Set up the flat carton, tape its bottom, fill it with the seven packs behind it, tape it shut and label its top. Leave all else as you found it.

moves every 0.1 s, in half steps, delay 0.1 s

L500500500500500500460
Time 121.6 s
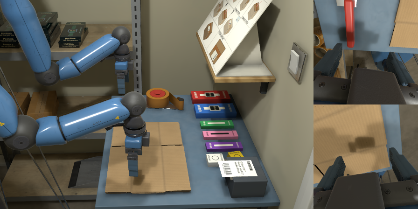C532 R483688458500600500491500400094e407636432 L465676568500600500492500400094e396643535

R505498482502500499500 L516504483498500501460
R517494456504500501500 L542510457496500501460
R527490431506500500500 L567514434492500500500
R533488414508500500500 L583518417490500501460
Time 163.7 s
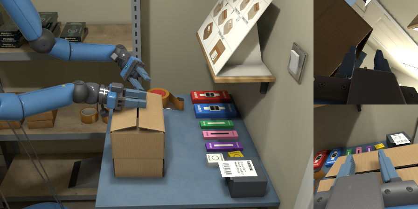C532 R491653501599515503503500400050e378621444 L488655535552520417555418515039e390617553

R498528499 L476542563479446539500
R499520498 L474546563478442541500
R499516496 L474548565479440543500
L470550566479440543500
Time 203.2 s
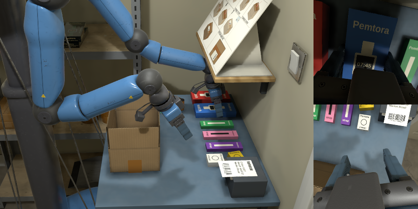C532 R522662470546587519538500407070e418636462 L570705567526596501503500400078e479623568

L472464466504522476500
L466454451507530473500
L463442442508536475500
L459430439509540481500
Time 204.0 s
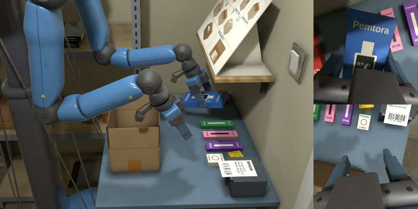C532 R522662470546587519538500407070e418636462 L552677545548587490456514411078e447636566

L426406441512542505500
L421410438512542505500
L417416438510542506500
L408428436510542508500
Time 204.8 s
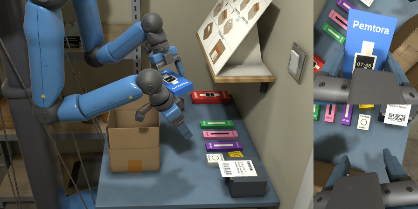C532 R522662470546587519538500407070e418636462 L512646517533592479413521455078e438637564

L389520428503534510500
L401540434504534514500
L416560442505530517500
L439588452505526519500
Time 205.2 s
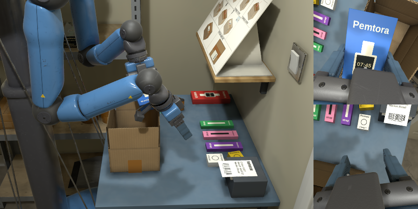C532 R521662470546587519538500407070e418636462 L489652502520595476403515479078e432638566

L461612465505522517500
L478628473502518516500
L490634478502514514500
L494632485500510508500
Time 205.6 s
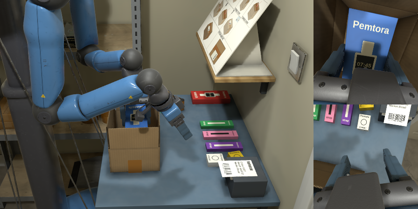C532 R522662470546587519538500407070e418636462 L482677494504597477400503495078e430638568

L497620488497506503500
L496588495
L500552500
L500530500
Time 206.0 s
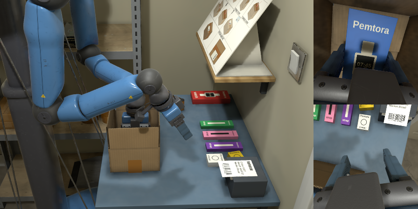C532 R522662470546587519538500407070e418636462 L481700492501597476400500499078e430638568

L500518500
L500510500
hold
hold
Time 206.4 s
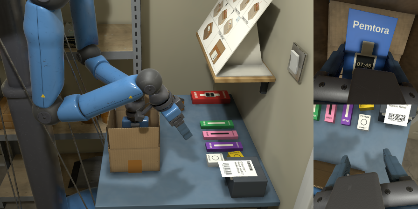C532 R522662470546587519538500407070e418636462 L481703492501597476400500498078e430638568

hold
L499498502501500502510
L499498502501500502509
hold
hold
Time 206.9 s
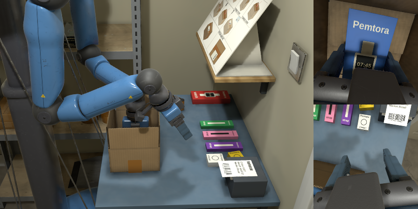C532 R522662470546587519538500407070e418636462 L481703492500597476400500498078e430638568

hold
L500496500
L500480500
L500460500
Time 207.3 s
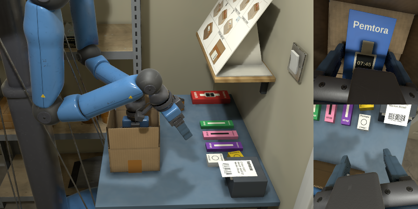C532 R522662470546587519538500407070e418636462 L481702492500597476400500498087e430638568

L501436502502492501500
L500414506505484503500
L501402520504478501500
L501398535502474499500
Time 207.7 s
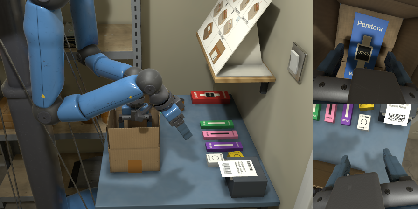C532 R522662470546587519538500407070e418636462 L481686494501597478400499490087e430638568

L500402552499472498500
L501406564497470497500
L507414573496470495500
L519424578494470493500
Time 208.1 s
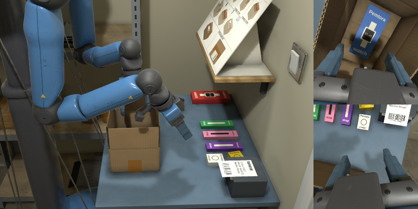C532 R522662470546587519538500407070e418636462 L481665506508597477405501469087e426638572

L535438582494468491500
L550452586496468493500
L566470590496468495500
L577484593496468495500
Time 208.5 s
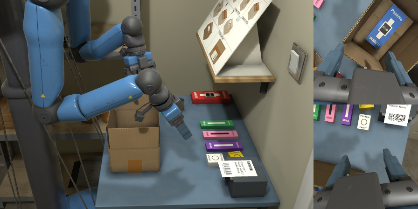C532 R522662470546587519538500407070e418636462 L490652524519595476415503447087e421637575

L584500595496468495500
L588516594498466494500
L589532592498466494500
L591546589500468494500
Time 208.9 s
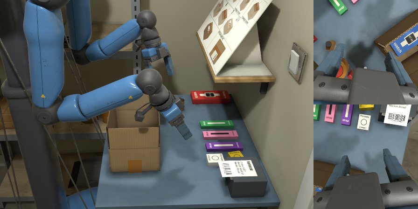C532 R522662470546587519538500407070e418636462 L508653545528594478431504428087e423637571

L590558587500468494500
L589564584500468494500
L588568582500468494500
L588572580500468494500
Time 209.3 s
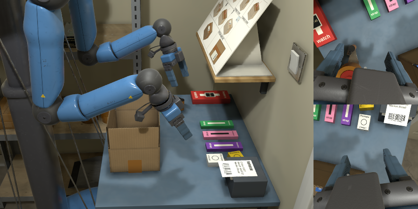C532 R522662470546587519538500407070e418636462 L528666563536592485450505414087e430638569

L585572578502468493500
L583570575502470493500
L577568570500472494500
L572562566500474494500
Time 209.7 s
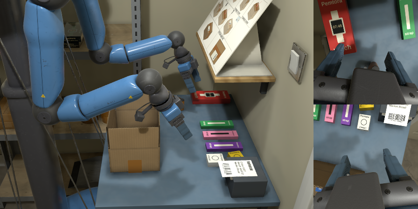C532 R522662470546587519538500407070e418636462 L546682580542591494471507405087e442637571

L561554558500478494500
L548544547501482496500
L526524526501488498500
L508508508
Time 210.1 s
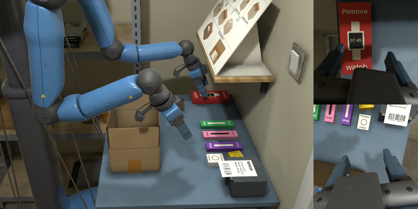C532 R522662470546587519538500407070e418636462 L559693591545589500486507401087e453634574

hold
hold
L516516512496490507507
L535536524492480517500
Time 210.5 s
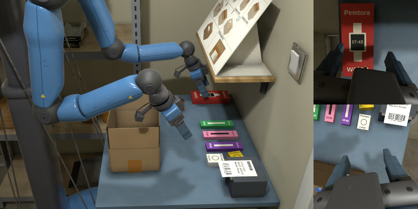C532 R521662470546587519538500407070e418636462 L559694591544590501488507401087e454634574

L544546525491478521500
L541546520493478521500
L528534513496486516500
L513520503498496509500
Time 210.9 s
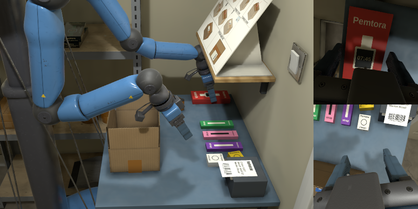C532 R522662470546587519538500407070e418636462 L568704596531595501503500400094e473626579

L502508499499500504500
hold
hold
L500502500
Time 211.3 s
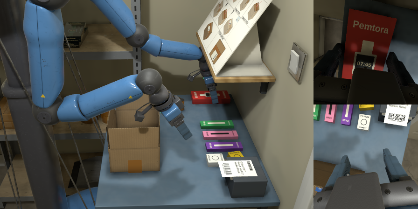C532 R521662470546587519538500407070e418636462 L569705597528596501504500400094e480622580

hold
hold
L500498500500500500460
L498498501500500500460
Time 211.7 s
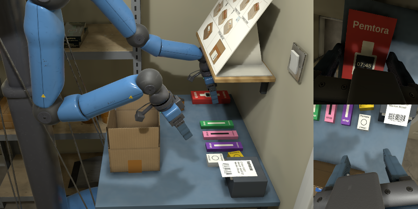C532 R522662470546587519538500407070e418636462 L569706597528596501504500400094e480622580

L498498501500500500460
hold
L500500500500500500460
L500500500500500500460
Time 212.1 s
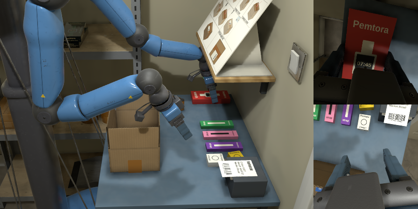C532 R522662470546587519538500407070e418636462 L569705597528596501504500400079e480622580

L500500500500500500490
L500500500500500500490
L500500500500500500490
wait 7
L500502500
hold
hold
R504504501501500502500 L496494499501500496500
R509508504501500504500 L489484499502502491500
R512510505502502506500 L478474494505512486500
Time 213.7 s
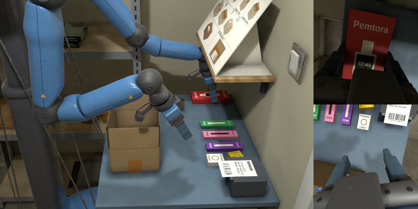C532 R522663470546587519538500407070e419637462 L569705597529596501504500400078e478623580

R513510503500502506500 L461466486506522484500
R515510502500502506500 L451454478508530483500
R514514505502502506500 L448442470510536485500
R516514506502500506500 L447430458509538489500
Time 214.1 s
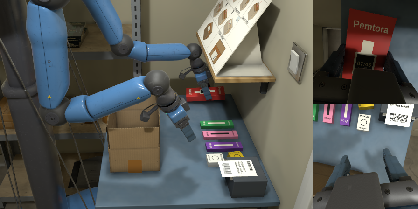C532 R525665471542589519536502407070e424637461 L561698594539592500489505401078e461632576

R518514505500500508500 L449424448509538495500
R518514505500502508500 L444422432508538500500
R518514504500502508500 L441424419506538500500
R518514504502502508500 L436424410504536501500
